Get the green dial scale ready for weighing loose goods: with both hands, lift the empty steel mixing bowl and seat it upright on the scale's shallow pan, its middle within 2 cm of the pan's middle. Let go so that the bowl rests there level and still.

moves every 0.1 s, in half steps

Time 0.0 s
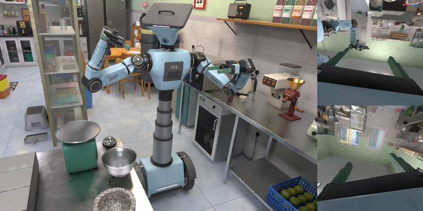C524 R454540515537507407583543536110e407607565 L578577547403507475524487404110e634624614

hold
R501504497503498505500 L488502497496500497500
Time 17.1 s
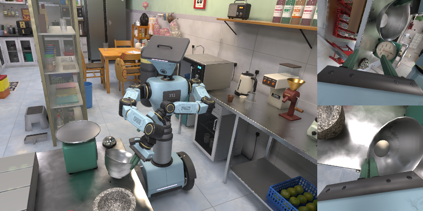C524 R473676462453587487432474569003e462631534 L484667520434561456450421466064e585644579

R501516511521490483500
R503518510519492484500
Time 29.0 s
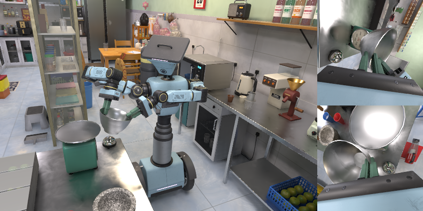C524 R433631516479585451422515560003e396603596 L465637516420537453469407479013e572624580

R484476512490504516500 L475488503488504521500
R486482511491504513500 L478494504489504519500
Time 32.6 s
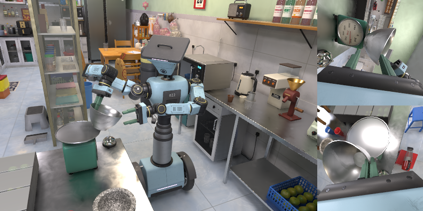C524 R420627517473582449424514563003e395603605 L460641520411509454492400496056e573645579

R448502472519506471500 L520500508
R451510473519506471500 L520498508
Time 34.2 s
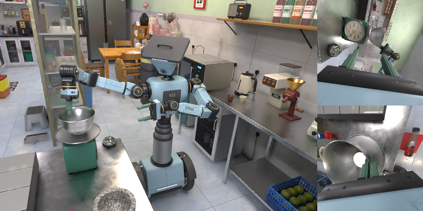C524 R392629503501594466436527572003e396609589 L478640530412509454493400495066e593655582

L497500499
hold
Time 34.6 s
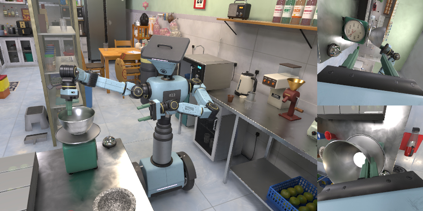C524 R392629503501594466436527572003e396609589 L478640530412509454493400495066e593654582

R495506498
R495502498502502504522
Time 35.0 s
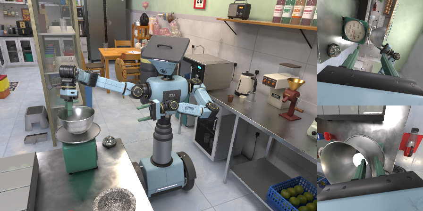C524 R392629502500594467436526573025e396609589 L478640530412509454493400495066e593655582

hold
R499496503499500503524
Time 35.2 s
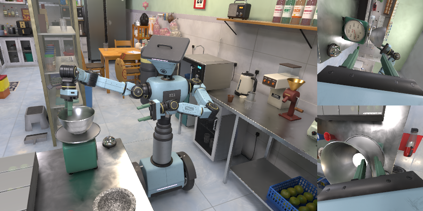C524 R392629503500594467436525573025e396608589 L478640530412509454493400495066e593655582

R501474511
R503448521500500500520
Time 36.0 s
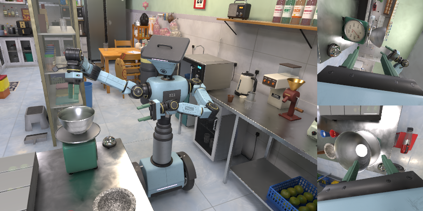C524 R397610513499594466436525572066e399599594 L478640530412509454493400495066e593654582

hold
hold
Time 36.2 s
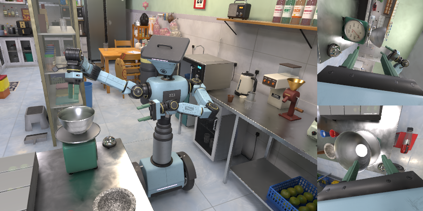C524 R397610513499594466436525572066e399599594 L478640530412509454493400495066e593655582

hold
hold
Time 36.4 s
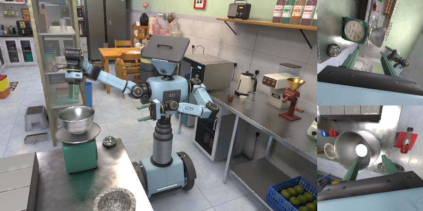C524 R397610513499594466436525572066e399599594 L478640530412509454493400495066e593655582

hold
hold
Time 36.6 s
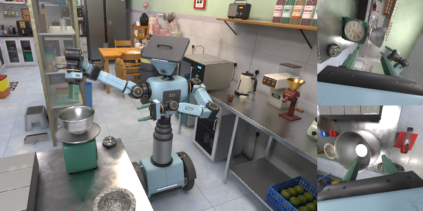C524 R397610513499594466436525572066e399599594 L478640530412509454493400495066e593655582

hold
hold
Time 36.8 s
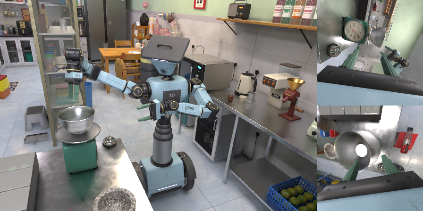C524 R397610513499594466436525572066e399599594 L478640530412509454493400495066e593655582

hold
hold
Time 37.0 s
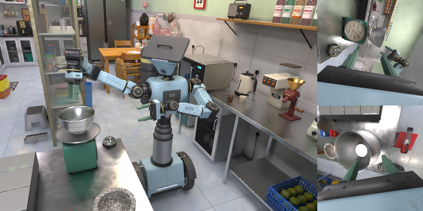C524 R397610513499594466436525572066e399599594 L478640530412509454493400495066e593655582

hold
hold
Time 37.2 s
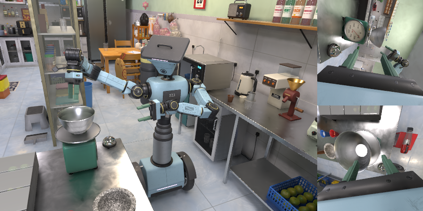C524 R397610513499594466436525572066e399599594 L478640530412509454493400495066e593655582

done
